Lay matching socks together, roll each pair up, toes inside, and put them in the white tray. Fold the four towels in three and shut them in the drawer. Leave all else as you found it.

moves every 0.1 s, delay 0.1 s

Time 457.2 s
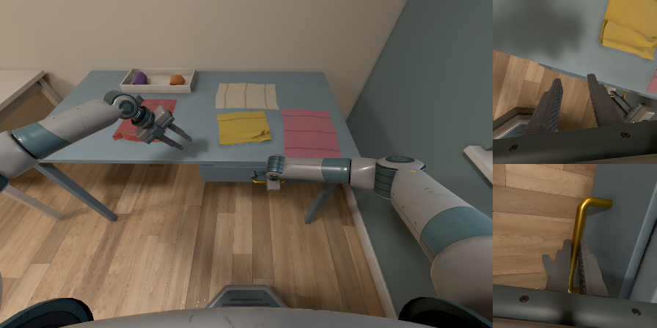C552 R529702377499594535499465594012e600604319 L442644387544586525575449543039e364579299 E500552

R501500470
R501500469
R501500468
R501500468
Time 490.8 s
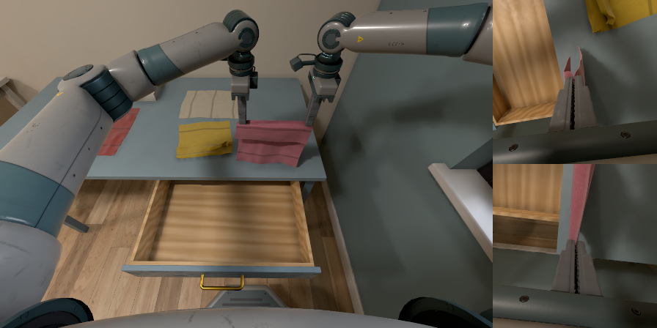C552 R553610377500600501503499600002e618527323 L498609379500600501504499600002e425558339 E500552

R487497460499498499500 L486497456499499500500e471489494
R487502459 L486502455499499500500
R488506458 L487506454499498500500
R488508457499499500500 L488508454
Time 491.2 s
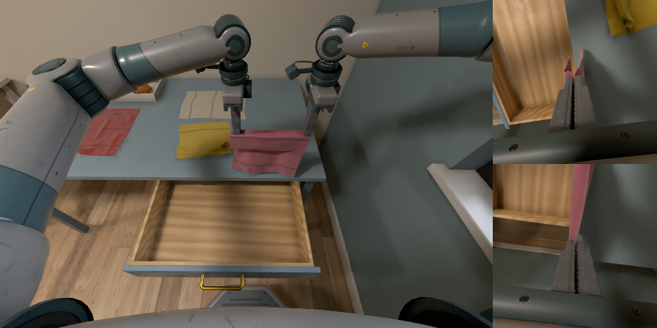C552 R549609364500600501501499600002e620524321 L494609365500600501502499600002e416554337 E500552

R489509457 L488509454
R490510458499498500500 L489510455499499500500
R490512458 L490513455
R491515458 L490515456499498500500
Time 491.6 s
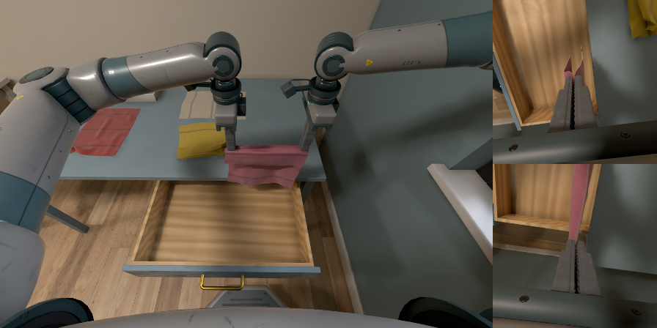C552 R546612351500600500500500600002e622524320 L491612350501600501501499600002e409557335 E500552

R492519459500499500500e498508502 L491519458
R493523461e498509503 L492523460e491515495
R494528465e497513505 L494529464
R495532469e496518507 L495532468
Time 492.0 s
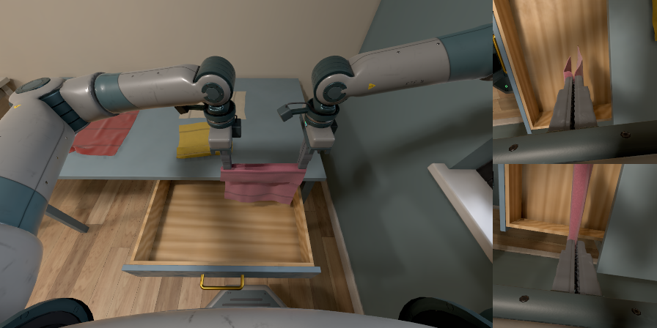C552 R543619337500600501499499600002e623526321 L488619336501600501499499600002e404562332 E500552

R495536473499499500500e495523509 L496537471
R496539476e493526510 L496539475
R497541479e495528509 L497541478
R498542481e495530508 L497541481
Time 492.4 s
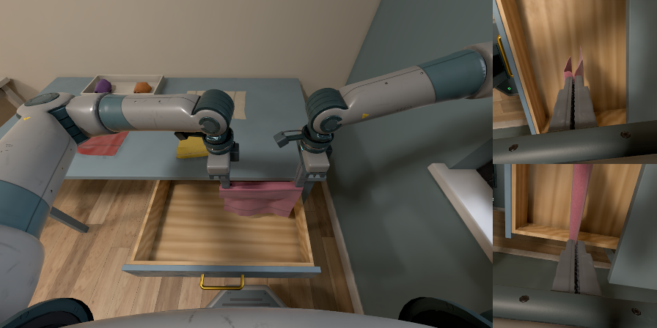C552 R542630329500600500498500600002e621532323 L487630328501600500499500600002e403569331 E500552

R499537485e494526507 L499537485
R499529489e497523505 L499529490
R500518493e498514503 L499518494
R500509496
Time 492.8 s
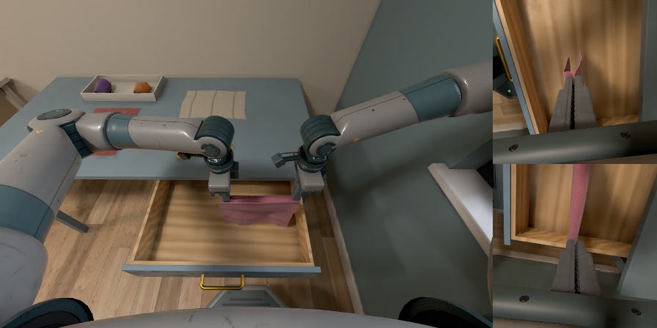C552 R542641325500600500498500600002e620540325 L487641324501600500499500600002e402577329 E500552

hold
hold
hold
hold
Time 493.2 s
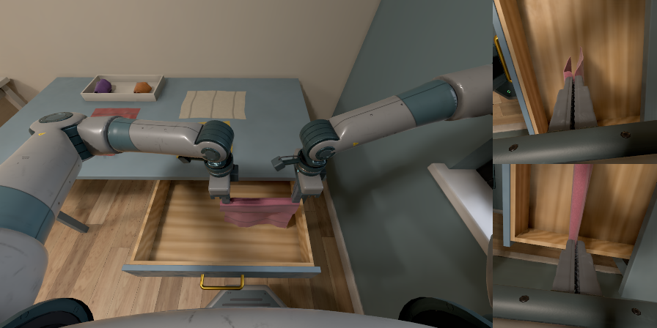C552 R542643325500600500498500600002e620542325 L487643324501600500499500600002e402578328 E500552

hold
hold
L500500499
hold
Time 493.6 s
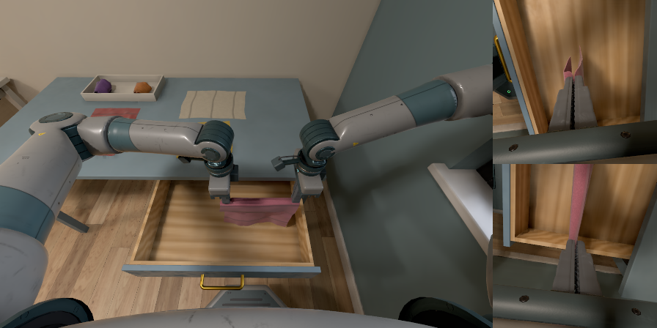C552 R542643325500600500498500600002e620542325 L487643324501600500499500600002e402578328 E500552

hold
hold
R500501499 L500501499
R499504500 L500505500500499501500
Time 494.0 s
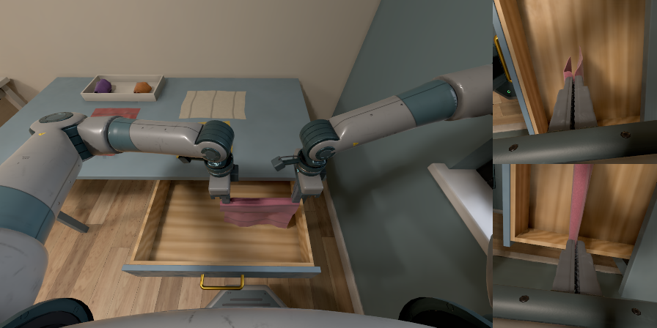C552 R542643325500600500498500600002e620542325 L487643324501600500499500600002e402578328 E500552

R499509502 L501510502
R499516506 L502516506
R499520510 L502521510500499501500
R499522514 L501523514
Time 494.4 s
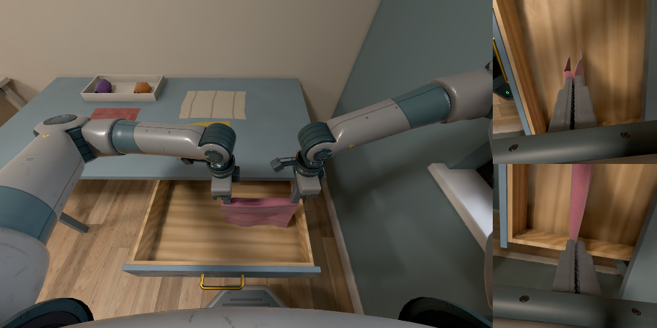C552 R542647327500600499498501600002e619545326 L487647326500600500498500600002e403581328 E500552

R499522517 L500522517500499500500
R500521519 L500521519
R500520520 L500520520
R500519521e493509504 L499519521
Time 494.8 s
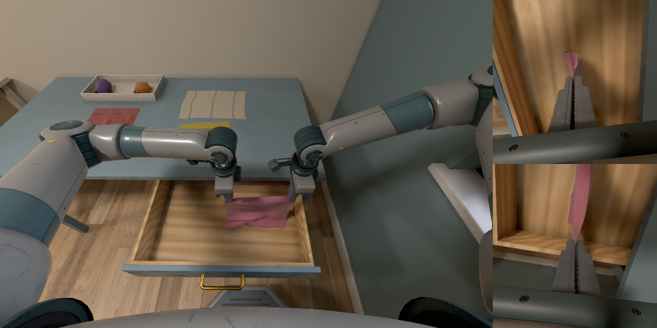C552 R541655333500600499498501600002e617550327 L487655332499600499497501600002e403584327 E500552

R500519521 L499519521
R499519521 L499519521
R499520521 L499520520
R500520520502500500500 L500520520501500500500
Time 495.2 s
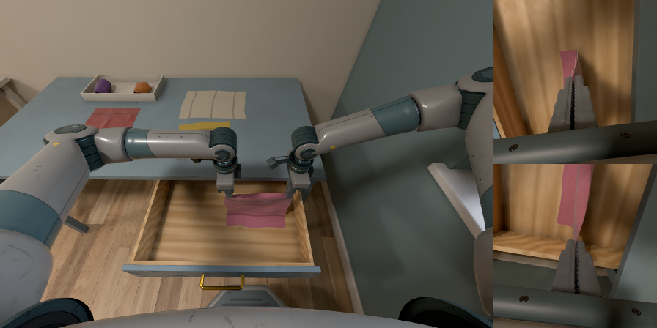C552 R541661339500600499498501600002e615552328 L487661338499600499497501600002e404586326 E500552

R500520520 L500520520502500500500
R500520520503500500500 L500520521503500500500
R499520521503500500500 L499520521503500500500
R499521520504500500500 L499521521503500500500
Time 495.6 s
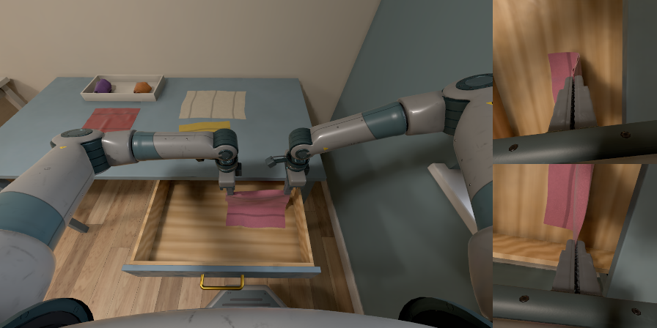C552 R541668346500600501498499600002e613557329 L487668345499600501497499600002e405588326 E500552

R500520521 L499521521504500500500
R500521520503500500500 L500520520
R500519520503500500500 L500519520504500500500
R500517517503500500500 L500516517
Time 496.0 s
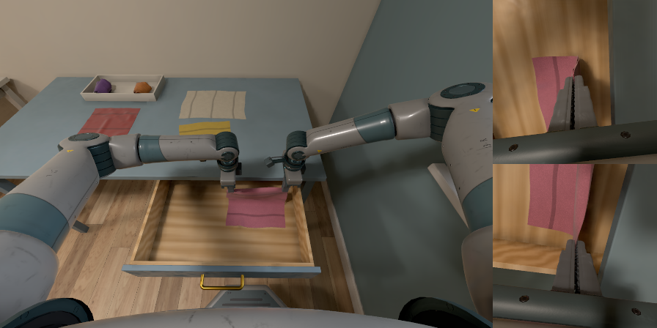C552 R541675354500600504498496600002e610562330 L487675353499600504498496600002e407591325 E500552

R500513513503500500500e492507503 L499513513
R500507508 L499508507502500500500
hold
hold
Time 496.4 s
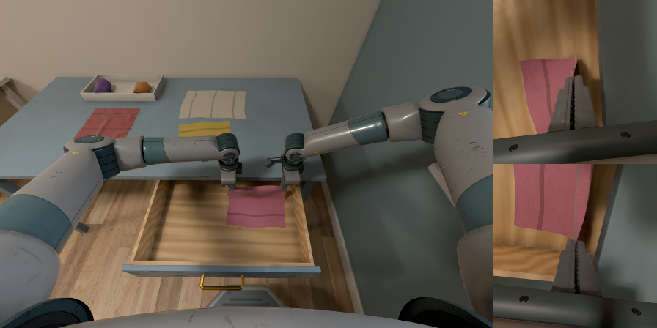C552 R541679358500600507498493600002e608564331 L487679357499600506498494600002e409593325 E500552

hold
hold
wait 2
R499500495501500500500 L500500496501500499500
R499502490502500500500 L500501492502500499500
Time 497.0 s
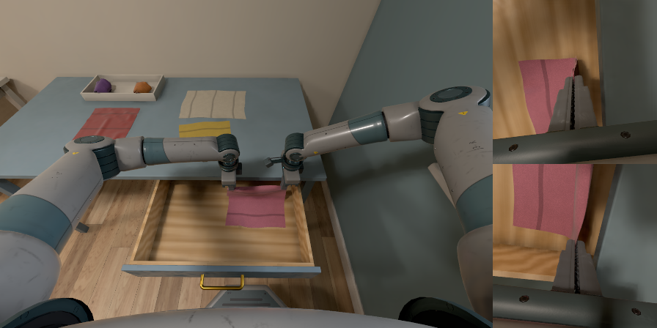C552 R541679358500600507498493600002e608564331 L487679357499600507498493600002e409593325 E500552

R499506485503500500500 L500505486504501499500
R499509482505500500500 L499509483505501500500
R499513480505500500500 L499513482506501500500
R500516480505501500500 L499516482505501500500e496510493
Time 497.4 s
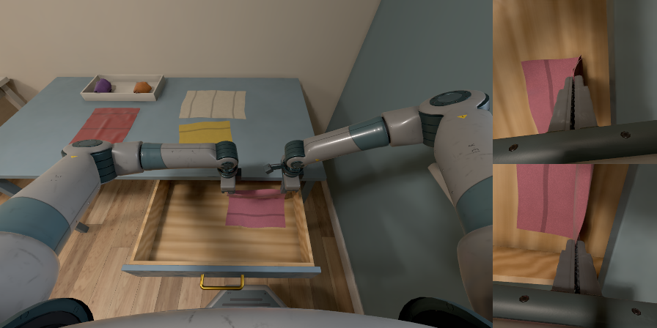C552 R541682354500599511498489599002e609566330 L487682353500599511498489599002e407595323 E500552

R500517480505501500500 L499517482505501500500
R499518480505501500500 L499517483504501500500
R499518481505501501500 L499518482504501500500
R498518481504501501500 L499518483504501500500
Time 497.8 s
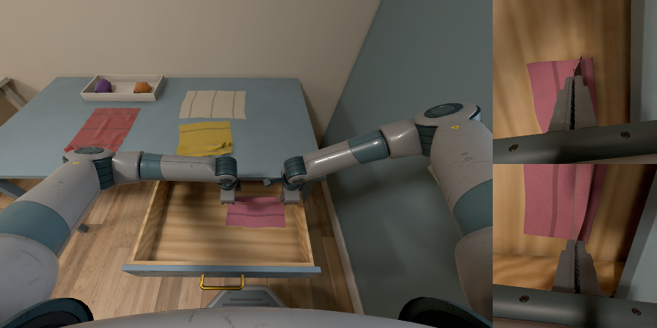C552 R541688347500599516499484599002e610572328 L487688347500599516499484599002e406599321 E500552

R499517481504501500500 L499517483505501500500
R498516480505501500500 L499517482505501500500
R498517480506501500500 L498517482506501500500
R499516481506501500500e498522493 L498517483506501499500
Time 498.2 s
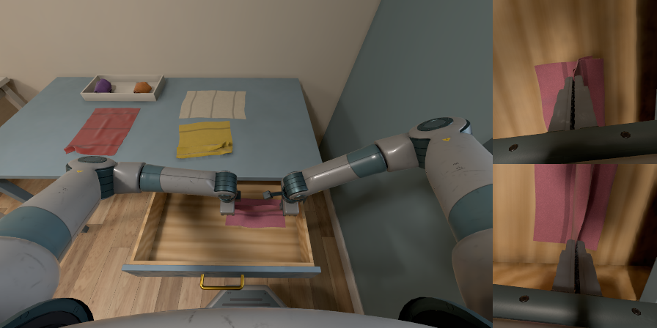C552 R540694341500598521501479598002e611579326 L486694342500598522501478598002e405604318 E500552

R499516481506501500500e497522493 L499516483506501499500
R499516481506501500500 L499516483506501500500
R498517480507501500500 L499516483506501500500
R499516480506501500500 L499516483506501500500
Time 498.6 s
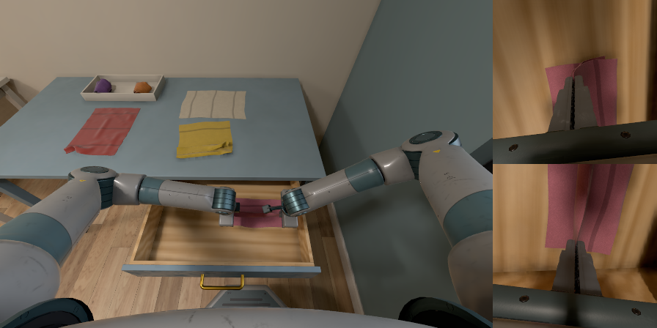C552 R540699335500596528502472596002e610587323 L486699337501596528502472596002e404609314 E500552

R499513483506501500500 L499513485505501500500
R499510487 L499510488504501500500
R499506492503500500500 L499506493
hold
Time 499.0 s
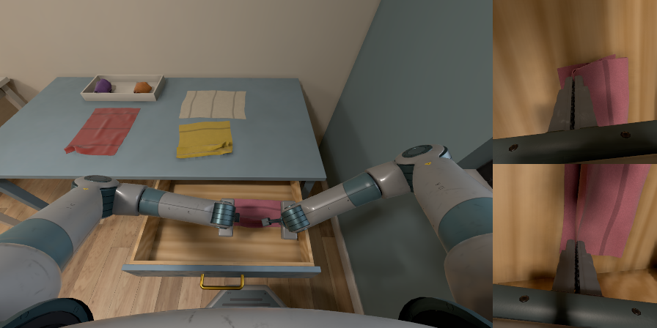C552 R540704330501594534503466594002e610596320 L486704332501594534503466594002e404614310 E500552

hold
hold
L500499499
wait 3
R501500500
hold
hold
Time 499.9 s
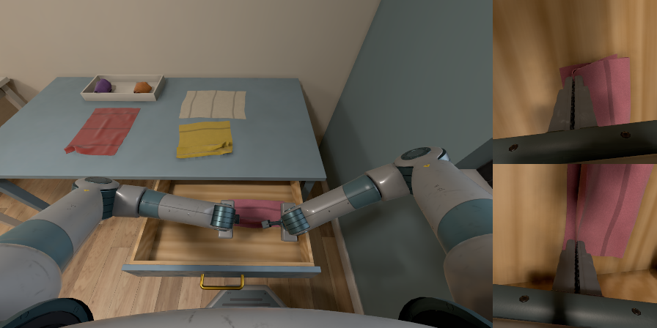C552 R540705330500594534503466594002e610596319 L486704332501594534503466594002e404615309 E500552

hold
R500499499500500499510 L500499499501500500510
R500498498501500499500 L500499497502500500500
R499497496502501499500 L500498495503500500500
R499496494503501499507 L499497494504500500508
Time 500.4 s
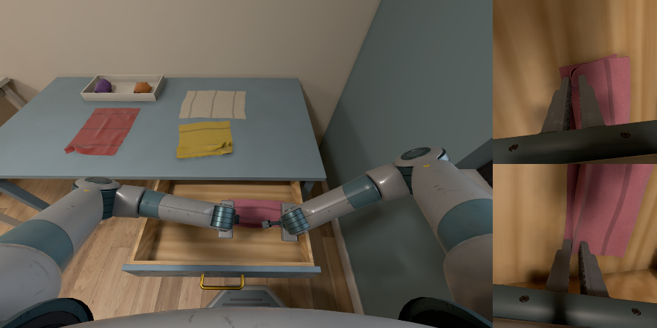C552 R540705330501594534502466594012e610596319 L486704331501594534503466594012e404615309 E500552

R499496493 L499497494
R499497492502500500508 L499497493502500500508
R499497493 L499497493
R499497493501500500504 L499497493501500500504
